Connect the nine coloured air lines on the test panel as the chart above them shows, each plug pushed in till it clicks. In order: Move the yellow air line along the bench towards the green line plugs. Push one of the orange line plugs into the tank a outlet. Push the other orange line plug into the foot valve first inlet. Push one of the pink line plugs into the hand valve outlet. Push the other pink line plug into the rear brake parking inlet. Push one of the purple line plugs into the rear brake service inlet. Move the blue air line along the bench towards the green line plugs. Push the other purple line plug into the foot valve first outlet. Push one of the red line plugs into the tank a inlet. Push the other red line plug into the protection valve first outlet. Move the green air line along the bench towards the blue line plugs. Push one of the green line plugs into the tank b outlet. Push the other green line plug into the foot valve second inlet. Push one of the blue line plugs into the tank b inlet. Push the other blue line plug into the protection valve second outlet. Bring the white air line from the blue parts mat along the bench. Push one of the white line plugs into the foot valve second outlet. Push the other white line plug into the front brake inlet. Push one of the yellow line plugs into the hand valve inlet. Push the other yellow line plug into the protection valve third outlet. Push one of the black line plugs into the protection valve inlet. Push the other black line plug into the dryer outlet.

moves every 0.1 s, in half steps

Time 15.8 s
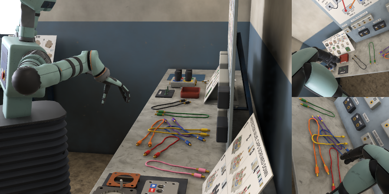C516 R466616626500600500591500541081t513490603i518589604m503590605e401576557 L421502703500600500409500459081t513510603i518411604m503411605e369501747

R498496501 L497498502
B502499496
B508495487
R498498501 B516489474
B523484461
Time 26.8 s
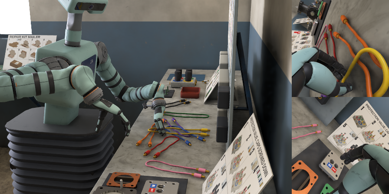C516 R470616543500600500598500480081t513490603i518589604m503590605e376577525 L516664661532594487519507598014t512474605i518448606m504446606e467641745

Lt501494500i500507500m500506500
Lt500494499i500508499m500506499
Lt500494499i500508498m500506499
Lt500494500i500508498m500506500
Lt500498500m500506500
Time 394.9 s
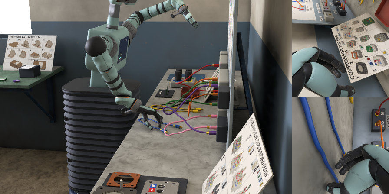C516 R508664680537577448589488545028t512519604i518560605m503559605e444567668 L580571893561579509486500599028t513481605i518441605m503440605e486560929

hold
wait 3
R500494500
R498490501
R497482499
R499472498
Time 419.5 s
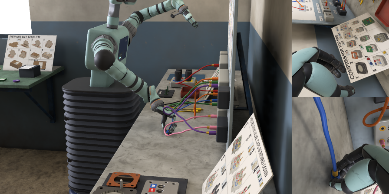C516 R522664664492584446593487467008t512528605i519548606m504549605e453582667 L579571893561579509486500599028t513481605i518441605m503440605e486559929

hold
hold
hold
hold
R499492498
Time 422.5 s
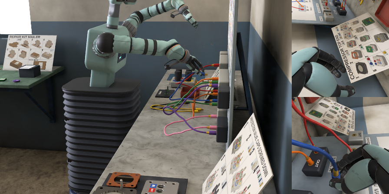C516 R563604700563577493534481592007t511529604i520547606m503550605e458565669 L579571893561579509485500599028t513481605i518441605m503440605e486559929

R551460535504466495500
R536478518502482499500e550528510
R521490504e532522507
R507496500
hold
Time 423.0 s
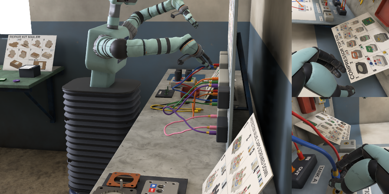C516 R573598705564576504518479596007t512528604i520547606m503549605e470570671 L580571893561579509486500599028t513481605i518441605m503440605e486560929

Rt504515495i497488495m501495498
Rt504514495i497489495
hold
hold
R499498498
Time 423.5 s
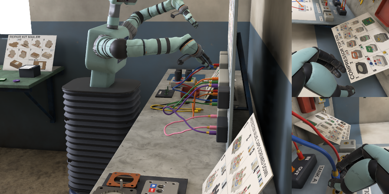C516 R573599705565576504518479596008t513527605i518547605m503548604e470570671 L580571893561579509486500599028t513481605i518441605m503440605e486560929

R498498497
hold
R497498499
hold
Rt502516495i499490496m500497499
hold
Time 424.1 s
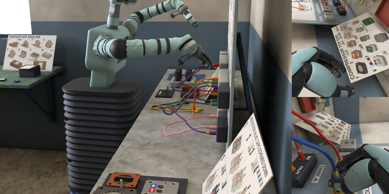C516 R573599705565576504519479596008t513527605i518547605m503548604e470571671 L580571893561579509486500599028t513481605i518441605m503440605e486560929

hold
hold
hold
hold
hold
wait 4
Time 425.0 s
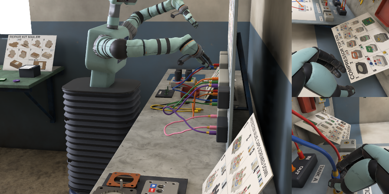C516 R573599705565576504519479596008t512527605i518548605m503548605e470571671 L580571893561579509486500599028t513481605i518441605m503440605e486560929

Rt501515495
hold
hold
hold
hold
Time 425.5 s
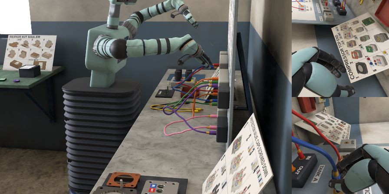C516 R573599705565576504519479596008t511527605i518547605m503549605e470571671 L580571893561579509486500599028t513481605i518441605m503440605e486560929

hold
hold
hold
hold
hold
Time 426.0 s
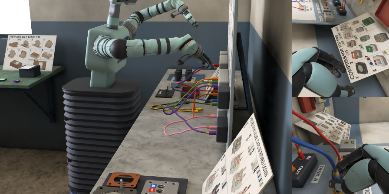C516 R573599705565576504519479596008t511527605i518547605m503549605e470571671 L580571893561579509486500599028t513481605i518441605m503440605e486560929

R501498502498504492500
R504500502496510486500e491514496
R504500502497512483500
R505500501498510485500
R506498499499506491500
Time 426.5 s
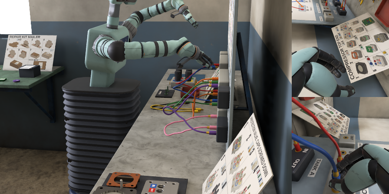C516 R575599705573569497523479595008t511527605i518547605m503549605e468573670 L579571893561579509486500599028t513481605i518441605m503440605e485559929

R506498499
R508498498
R508496498
Rt503516495i499489496m501495498
Rt503518494i499488495m501494498
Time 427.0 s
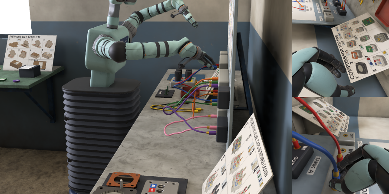C516 R577599705574568497524479595008t511527605i518547605m503549605e469574670 L579571893561579509486500599028t513481605i518441605m503440605e486559929

Rt504520493i499487495
Ri499486494
Rt504524491i499484493m500492497
R504498500t506535482i498476487m500488494
R508498498t506538478i497474485m500487493
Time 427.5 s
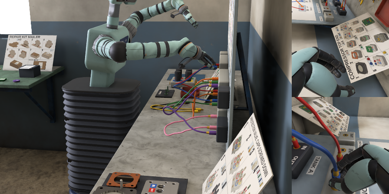C516 R577599705574568497524479595006t512528605i519546605m503549605e470574670 L579571893561579509486500599028t513481605i518441605m503440605e486559929

R510498497
R511500496m502486493
R512500493
R515500494
R515502494m498487494
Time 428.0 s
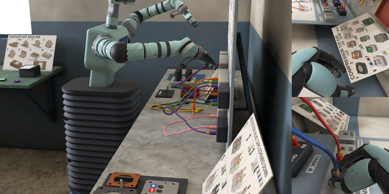C516 R579599704574568497524479595006t513529604i519546605m507549604e472575671 L579571893561579509486500599028t513481605i518441605m503440605e486559929

R512502493
R511502491
R513502490499502498500
R514500489
R513500490
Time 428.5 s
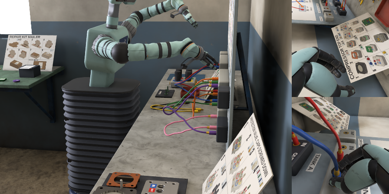C516 R580599704574567496523479595006t513530604i519546605m503550605e472575671 L579571894561579509486501599028t513481605i518441605m503440605e486559929

hold
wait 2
R503498493
R499498498
R496496500
R490496503
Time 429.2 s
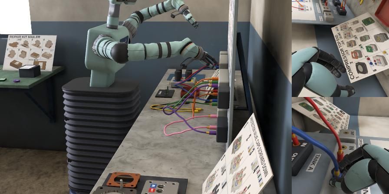C516 R579599704574567496524479595006t512530604i519546605m503550605e471575671 L580571893561579509486500599028t513481605i518441605m503440605e486559929

hold
Rt506535481i497477488m501487494
Rt506532484i498480490m501488495
Rt506532483i497479489
Rt507536480i498476487m502487494
Lt500503500i500496501m501504498
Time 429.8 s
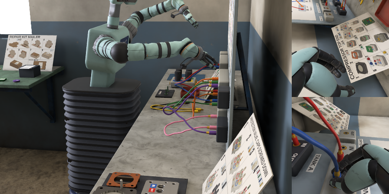C516 R579600704574567496524479595006t511529604i518547605m503550605e471574671 L580571893561579509486500599028t513481605i518441605m503441605e485560929

Lt500512501i498486502m501514489
Lt500522500i496477500m501520475
Lt500525499i495476498m501518464
Lt500519498i497484497
hold
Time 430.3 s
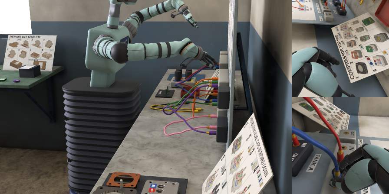C516 R579600704574567496524479595006t511529604i518547605m503550605e470574671 L580571893561579509486500599057t512508604i513412604m505464568e485560929

Lm501501495
Li500499500m501500496
R496496500
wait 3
R497496499
hold
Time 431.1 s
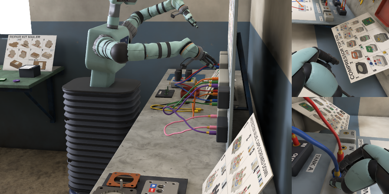C516 R579600704574567496524479595006t512529604i518547606m503550605e471575671 L580571893561579509486500599060t512510603i513412604m506464563e485560929

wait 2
Rt507535481i498477487 L497498499i500501500
Rt503518493i499488495m501494497 L501510502t500495501i499506501
R496496500t500499500i499500500m500499500 L507524503t500491500i499511495
R486492499500502500500i499501500m500501500 L513550506499500503500t500488495i500510491
R472486500498504501500t500499500i500501500m500502500 L520574509500498504500t500487488i500508488
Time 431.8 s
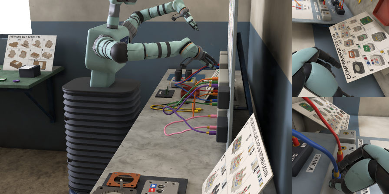C516 R578599704574567496525479595011t511527605i518549606m503551606e470574671 L582578894560579508486500599044t513501604i512425602m506464563e486560929

R447472497496506505500t500499499i500501499m500502499 L522584510499496505500t500489487i501508489
R424458494494508506500t500498500i500501499m500503500 L522586510500496507500t501490491i501510494
R418452491495510508500t501492500i500509499m500509500 L522588510498496508500t501489496i501510497
R420448487494510510500i500510500m500507500 L524588509498496508500t501490498i500506499
R426446481494510510500i500507500m500504500 L527590510499496510500t500496499i500505500
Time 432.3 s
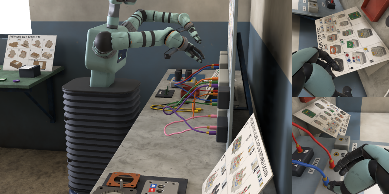C516 R562590702570570487533484593020t512523604i518554605m503557605e452561669 L588601896555583509482501598022t514485591i514437592m506464563e492556927

R429444475496510509500 L528590509499496510500i501504500e555492479
R430442465496510509500 L527590507498496508500
R434446455494510510500 L526592508498496508500t500499500
R437458444494510510500 L526588508500496507500t501497500
R440470434496510509500 L526588508500496507500t501495499i501505498m500500499
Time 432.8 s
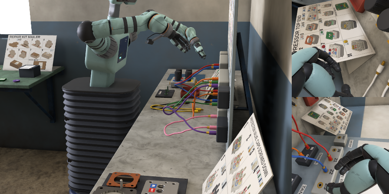C516 R542576690561575475544493590027t512519604i518559605m503559605e434551673 L597629899545589510479500598016t514481590i515442592m506464563e509557920

R438484430496510509500 L525590506498496508500t500499500i499500500m499500500
R436492431496510509500 L525588506498496508500t500497499i500503499m500500499
R438488442498508508500e459492517 L519580505498496508500t500500501i499498501m500499500
R442484453497506507500 L514570503500496507500
R457486470 L508548502499496503500m500500501
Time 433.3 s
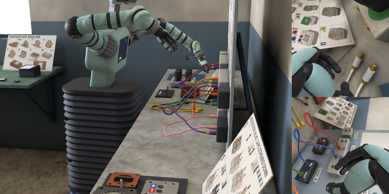C516 R527573675554578469551499586027t512519604i518559605m503559605e421547679 L602651901538592509476500597012t514478590i514444591m505463562e523572913

R474488483 L502526499498498501500i500499500
R486492492 L500510500
R493496497
L499498498
hold
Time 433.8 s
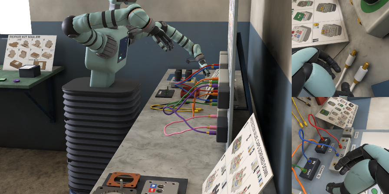C516 R522571671553578468552500586027t512519604i518559605m503559605e419547680 L603657901536593509475500597013t514479591i514442591m505463563e524575912

L498498501
L499510505
L500524507
L500530507
L499528505502500499500
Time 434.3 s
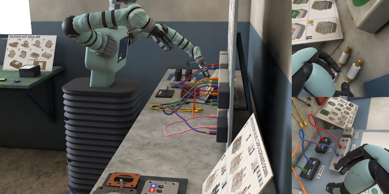C516 R522571671553578468552500586027t512519604i518559605m503559605e419547680 L603661902536593509475500597013t514479591i514442591m505463563e526579911

L497518499
L497510495
L499508494
L500508496
L501506497
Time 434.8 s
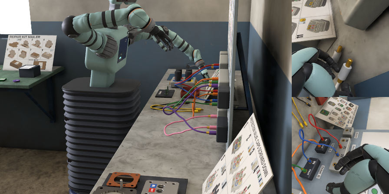C516 R522571671553578468552500586027t512519604i518559605m503559605e419547680 L603667902536593510475500597013t514479591i514442591m505463563e527582910

L499504498
hold
hold
hold
Lt500497500i500502501
Lt501495500i501505501
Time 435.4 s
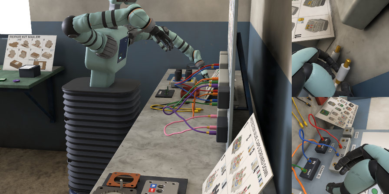C516 R522571671553578468552500586027t512519604i518559605m503559605e419547680 L604667901537593510475500597013t514479591i514443591m505463563e527583909

hold
Li501505500
Lt500498500i500505500
Li500505500
Lt500502500i500501500
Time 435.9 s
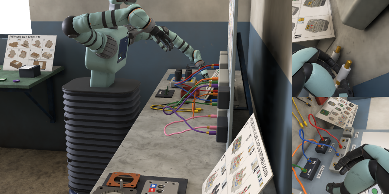C516 R522571671553578468552500586027t512519604i518559605m503559605e419547680 L604667901537593510475500597005t515474591i515449592m505463563e527583909

Lt500498498i501503498m500500499
Lt501493496i502507496m500500497
Lt501490495i502509495
Lt501493497i501506497m500500497
L498496501i500507498m500500497
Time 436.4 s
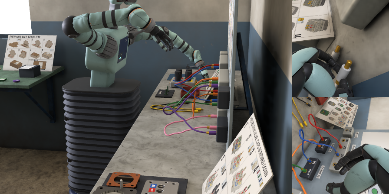C516 R522571671553578468552500586027t512519604i518559605m503559605e419547680 L604668901537593510475500597003t515473589i516451590m505463560e527583909

Lt501497499i500504499
Lm500500497
hold
Lm500500497
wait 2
Lm500499498
hold
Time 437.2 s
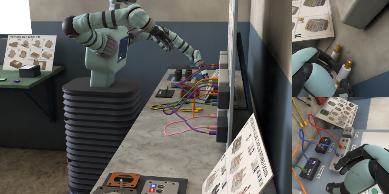C516 R522571671553578468552500586027t512519604i518559605m503559605e419547680 L604667901537593510475500597004t515474590i516451591m506463554e527583909

L498496497
hold
hold
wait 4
L498476501
L498452501
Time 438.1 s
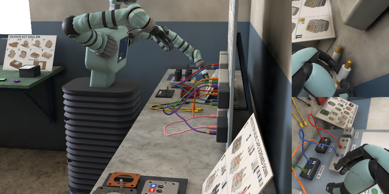C516 R522571671553578468552500586027t512519604i518559605m503559605e419547680 L604666901537592510475500597005t515474590i516451591m506462553e526581910

L497432499
L496416498
L496406500497502499500t500495498e483442510
L497404502496504498500t500494498i501505497e482444508
L495402503495504496500t500493498i501506497
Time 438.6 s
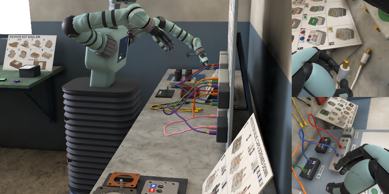C516 R522571671553578468552500586027t512519604i518559605m503559605e419547680 L603646901538592509475501597005t515474590i516451591m506462553e521566914

L493404504494504494500t501492497i501507496
L493404504494504494500t501491497i501508496
L489404504494504494500t501490496i501509495
L487404505496504493500i502509495
L484406505496504493500t501490496i502510495
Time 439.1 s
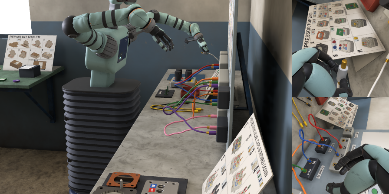C516 R522571671553578468552500586027t512519604i518559605m503559605e419547680 L601617902544590503479507598003t515473590i515451591m506462553e511556919

L481406507494504494500
L476406507494504494500
L475408508494504494500
L472410507494504494500
L469410507494504494500
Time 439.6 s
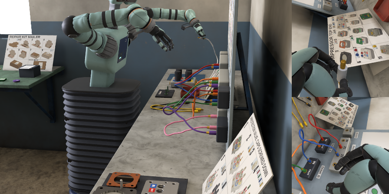C516 R522571671553578468552500586027t512519604i518559605m503559605e419547680 L595592904549587497483513598003t515473590i515451591m506462553e500553923

L467410508494504494500
L467410508494504494500
L466410509494504494500
L466408509494504494500
L464408510494504494500
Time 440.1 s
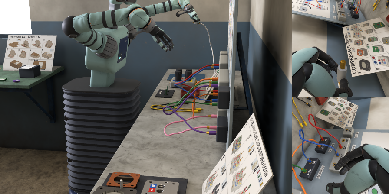C516 R522571671553578468552500586027t512519604i518559605m503559605e419547680 L587568906554584491488519597003t515473590i515451591m506462553e494553926

L463410508494506494500
L461410509494506494500
L460410507493504492500
L457412507493504492500
L452416505494504494500
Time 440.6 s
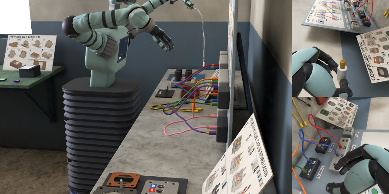C516 R522571671553578468552500586027t512519604i518559605m503559605e419547680 L576543908559579484493525597003t515473590i515451591m506462553e492551925

L449420500494504494500
L444424496494504494500
L439430495494506494500
L433436493494504494500
L431440490495504496500
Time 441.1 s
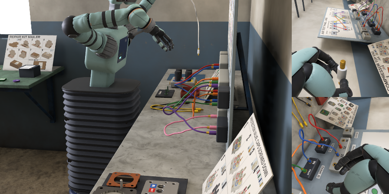C516 R522571671553578468552500586027t512519604i518559605m503559605e419547680 L561524907562575477498530595003t515473590i515451591m506462553e490550926

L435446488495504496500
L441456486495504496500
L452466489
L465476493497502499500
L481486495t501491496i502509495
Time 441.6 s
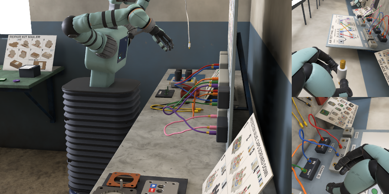C516 R522571671553578468552500586027t512519604i518559605m503559605e419547679 L546513904564572474501534594003t515473590i515451591m506462553e488549926

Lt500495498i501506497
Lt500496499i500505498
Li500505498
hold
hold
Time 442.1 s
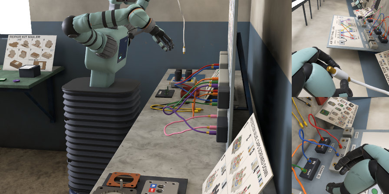C516 R522571671553578468552500586027t512519604i518559605m503559605e419547679 L546513904564572473501534594002t515472590i516453591m506462553e488549926

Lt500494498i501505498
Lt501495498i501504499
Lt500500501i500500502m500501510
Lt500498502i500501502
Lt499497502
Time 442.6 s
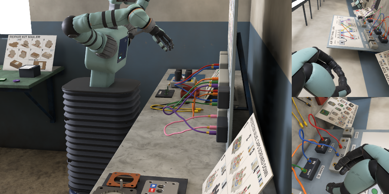C516 R522571671553578468552500586027t512519604i518559605m503559605e419547679 L546513904564572473501534594000t515468590i516457591m506464560e488549926

hold
Lt500498499i500502499
Lt500498498i500503498m500500498
Lt501499499i500502500
Lt501505505i498492509m499501507
Lt499521514i498474515m498491528
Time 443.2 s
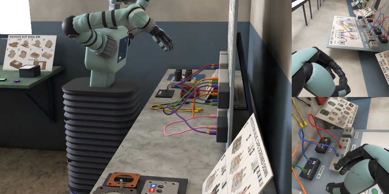C516 R522571671553578468552500586027t512519604i518559605m503559605e419547679 L546513904564572473501534594000t515469594i515453598m505465566e488549926

Lt497537513i501460511m497466541
Lt497534508i503467504m498453535
Lt500525500i504481499m500461517
Lt500512498i502492498m501479503
Lt500506498i501495498m501487499
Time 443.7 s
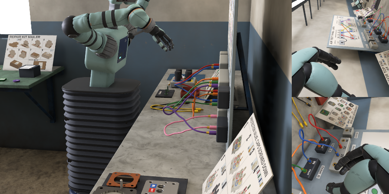C516 R522571671553578468552500586027t512519604i518559605m503559605e419547679 L546513904564572473501534594080t513509604i517414605m503417606e488549926

Lm500492499
hold
Lt500501500
hold
hold
